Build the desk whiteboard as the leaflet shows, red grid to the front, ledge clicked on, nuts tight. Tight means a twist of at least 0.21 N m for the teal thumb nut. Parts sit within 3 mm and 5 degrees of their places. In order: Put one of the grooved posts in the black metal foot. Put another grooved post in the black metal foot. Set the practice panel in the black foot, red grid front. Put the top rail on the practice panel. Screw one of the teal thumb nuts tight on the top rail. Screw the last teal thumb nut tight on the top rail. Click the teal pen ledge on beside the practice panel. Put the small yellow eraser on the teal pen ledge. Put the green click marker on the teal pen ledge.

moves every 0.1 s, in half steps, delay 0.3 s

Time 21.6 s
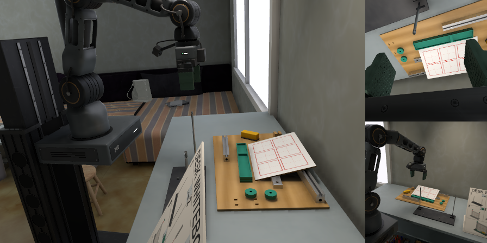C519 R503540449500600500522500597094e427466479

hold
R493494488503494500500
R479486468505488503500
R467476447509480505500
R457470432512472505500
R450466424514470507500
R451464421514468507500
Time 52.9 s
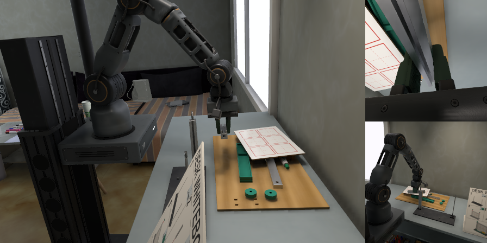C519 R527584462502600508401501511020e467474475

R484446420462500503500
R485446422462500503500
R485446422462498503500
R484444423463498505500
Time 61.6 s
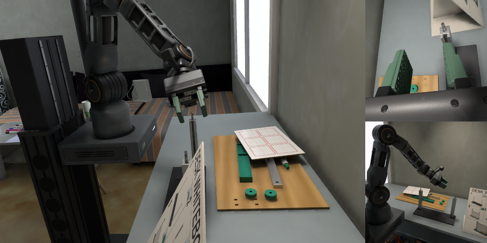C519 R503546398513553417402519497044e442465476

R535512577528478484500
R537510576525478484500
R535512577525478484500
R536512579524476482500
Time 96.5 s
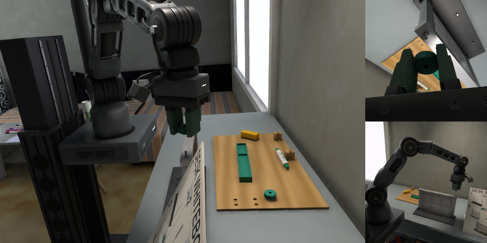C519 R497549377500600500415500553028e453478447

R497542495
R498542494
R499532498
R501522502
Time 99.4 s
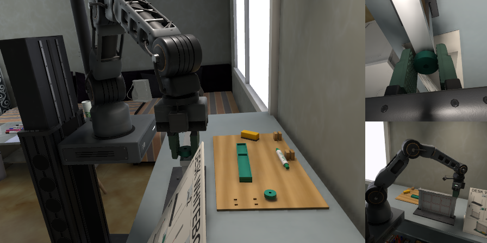C519 R496561376500600500596500474029e455480444

R500500500500606500500
R500500500500608500500
R500500500500608500500
R500500500500600500500
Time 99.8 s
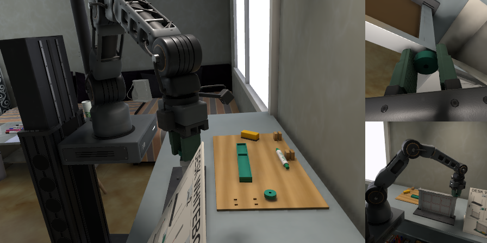C519 R496561376500600500548500412029e455480444

R500500500500562500500
R498500501500522500500
hold
hold
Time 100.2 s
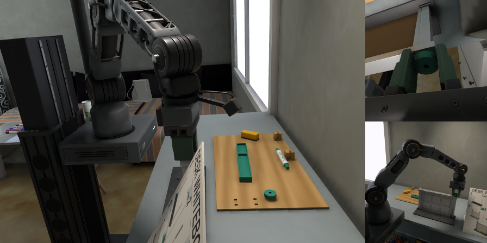C519 R496561376500600500475500403029e455480443

R498500501500500500510
R498500501500500500506
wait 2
R500500500
hold
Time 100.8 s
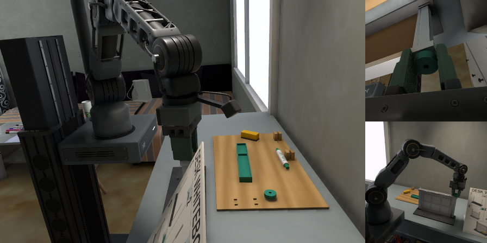C519 R496561376500600500471500404029e455480444

R500500500500474500500
R500500500500430500500
R500500500500402500500
R500500500500392500500
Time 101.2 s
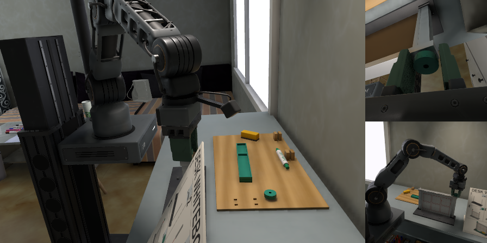C519 R496561376500600500474500404035e455480444

R500500500500390500500
R500500500500390500500
R500500500500390500500
R501500502500390500500
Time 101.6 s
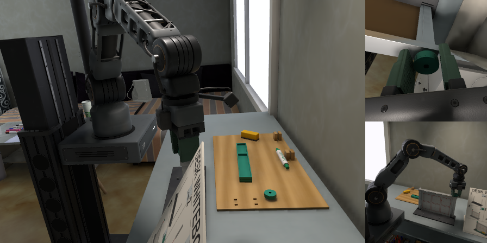C519 R496561376500600500545500411035e455480444

R500500500500390500500
R500500500500390500500
R500500500500390500500
R500500500500390500500
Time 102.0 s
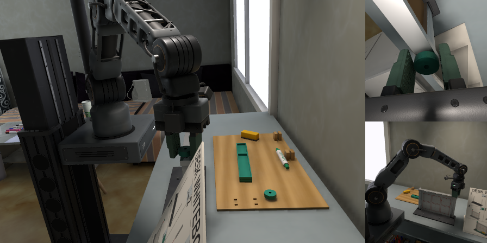C519 R496561376500600500593500463035e455480444

R500500500498390501500
R500500500498390501500
R500498500500390500500
R500498500501390502500
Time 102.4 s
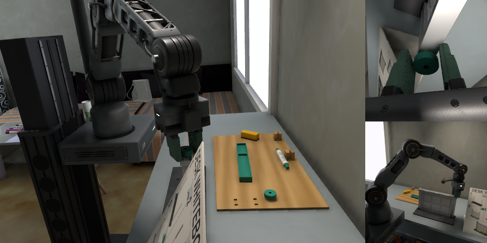C519 R496561376500600500585500553035e455480444

R500500500501390502500
R501502502500390500500
R500500500500390500500
R500500500500390500500
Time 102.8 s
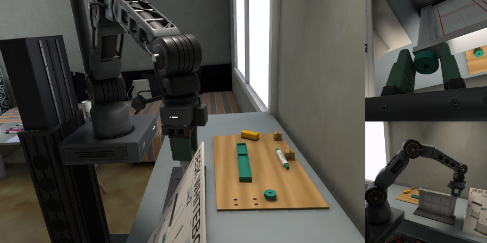C519 R496561376499600500518500598035e455480444

R500500500500390500500
R500500500500390500500
R500498500500390500492
R500500500500388500500
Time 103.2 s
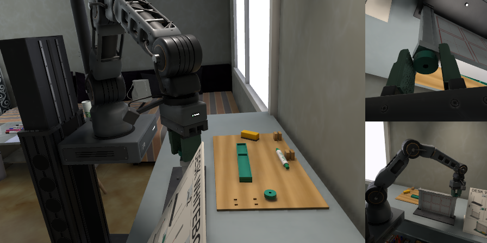C519 R496561376500600500440500580035e455480444

R500500500500414500500
R500500500500460500500
hold
hold
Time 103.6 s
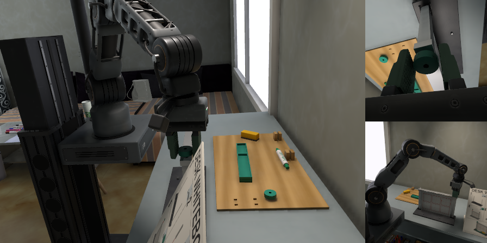C519 R496561376500600500401500511035e455480444

R500500500500500500500
R500500500500500500496
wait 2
R500500500500546500500
R500500500500592500500
R500500500500610500500
R500500500500610500500
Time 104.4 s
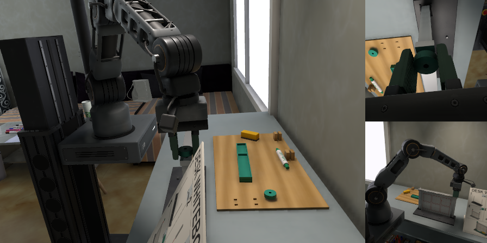C519 R496561376500600500400500501029e455480444

R500500500500610500500
R500500500500608500500
R500500500500610500500
R498500501500610500500
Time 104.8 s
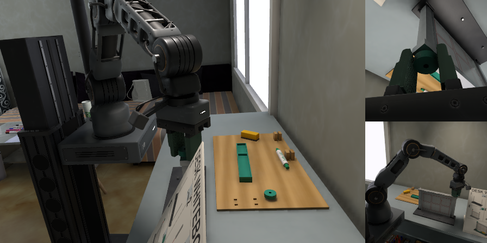C519 R496561376500600500428500569029e455480444

R498500501500612500500
R498500501500610500500
R498500501500610500500
R498500501500610500500
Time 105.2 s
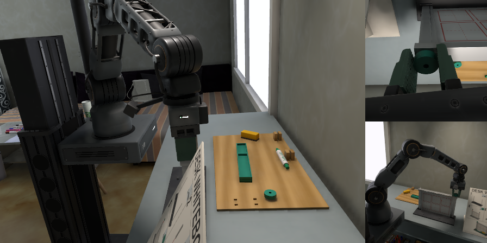C519 R496561376500600500502500600029e455480444

R498500501500610500500
R499500503500612500500
R499500503500610500500
R499500503500610500500
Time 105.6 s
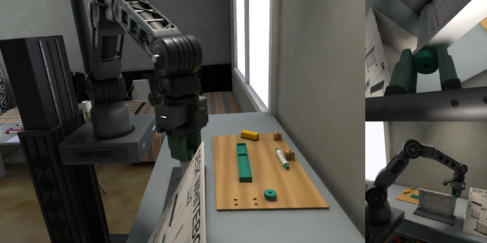C519 R496561376500600500575500566029e455480443

R499500503500610500500
R499500503500610500500
R499498503500610500500
R501498502500608500500
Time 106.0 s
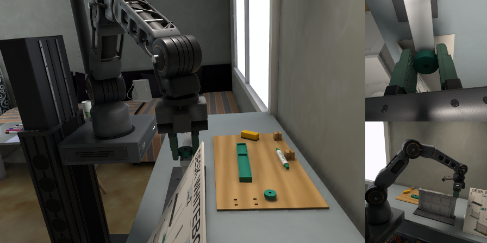C519 R496561376500600500599500488029e455480443

R501498502501610502500
R501498502500612500500
R501498502500610500500
R501498502500602500500
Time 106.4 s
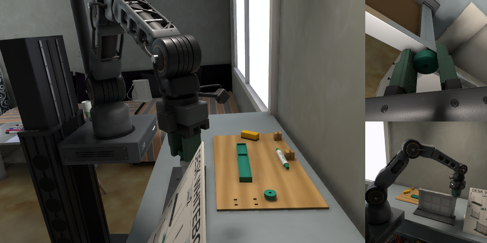C519 R496561376500600500559500419029e455480444

R501498502500564500500
R500498500500524500500
hold
hold
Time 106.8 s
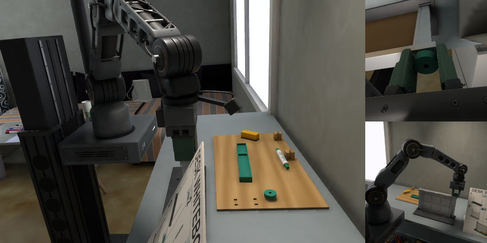C519 R496561376499600500482500402029e455480444

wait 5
R501496502500500500510
R501496502500500500506
hold
R500498500
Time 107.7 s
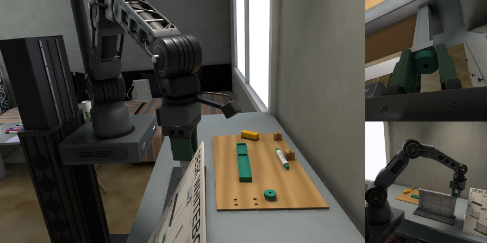C519 R496561376499600500471500404029e455480444

R499502498500474500500
R500502500500430500500
R500500500500400500500
R500500500500390500500
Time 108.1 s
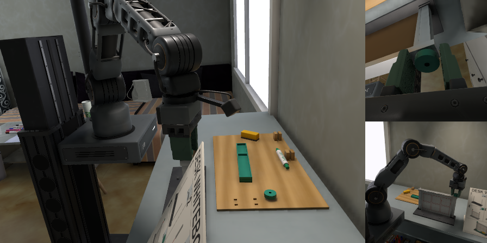C519 R496560376500600500471500404035e455480444

R500500500500390500500
R500500500501390502500
R500500500501390502500
R500500500500390500500
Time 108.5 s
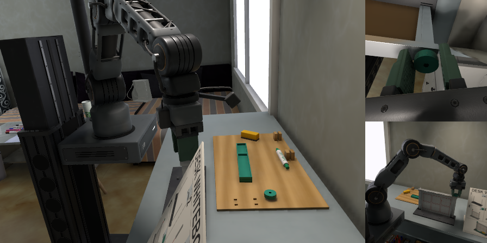C519 R496561376500600500536500407035e455480444

R500500500500390500500
R500500500500390500500
R500500500500390500500
R500500500500390500500
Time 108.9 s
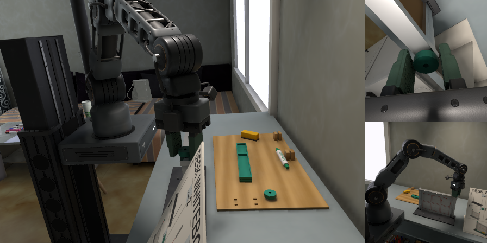C519 R496561376499600500593500463035e455480444

R500500500500390500500
R500500500501390502500
R500500500501390502500
R500500500500390500500
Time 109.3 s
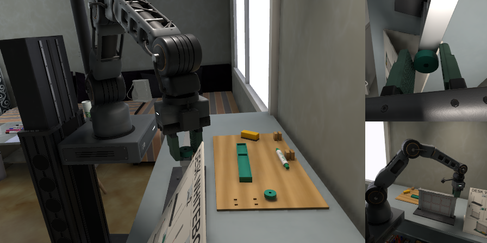C519 R496561376500600499590500544035e455480444

R500500500500388500500
R500500500500390500500
R500500500500390500500
R500500500500390500500
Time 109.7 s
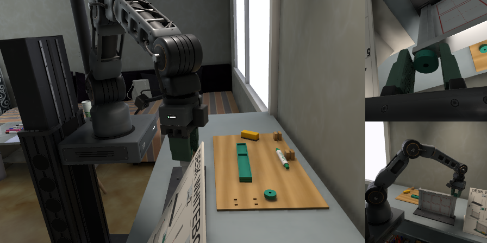C519 R496561376499600500527500596035e455480444

R500500500500390500500
R500500500500390500500
R500500500500390500491
R500498500500390500500
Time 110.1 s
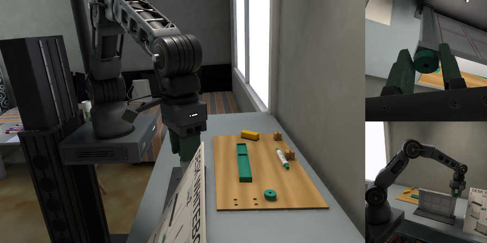C519 R496561376500600500447500585035e455480444

R500498500500414500500
R500500500500458500500
hold
hold
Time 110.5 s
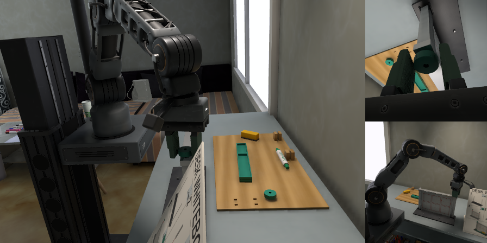C519 R496561376500600500402500518035e455480444

R500500500500500500497
R500500500500500500497
R500500500500502500497
hold
R500500500500500500500
R500500500500506500500
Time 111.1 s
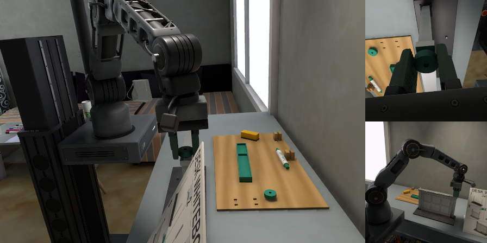C519 R496561376500600500400500500029e455480444

R500500500500546500500
R500500500500588500500
R500500500500606500500
R500500500500610500500
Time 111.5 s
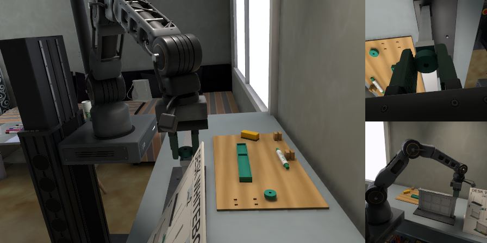C519 R496561376500600500400500506029e455480444

R500500500500610500500
R500500500500610500500
R500500500500610500500
R500500500500610500500
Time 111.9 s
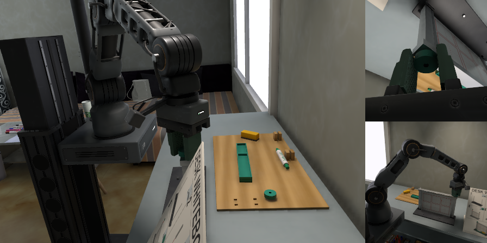C519 R496561376500600500435500576029e455480444

R500500500500612500500
R500500500500610500500
R500500500500610500500
R500500500500612500500
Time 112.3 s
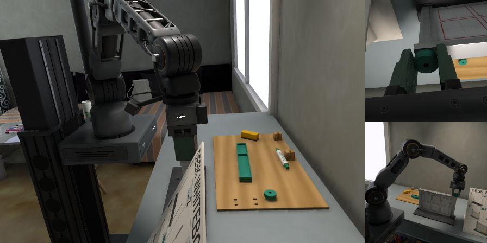C519 R496561376500600500512500599029e455480444

R500500500500610500500
R500500500500610500500
R500500500500610500500
R500500500500610500500
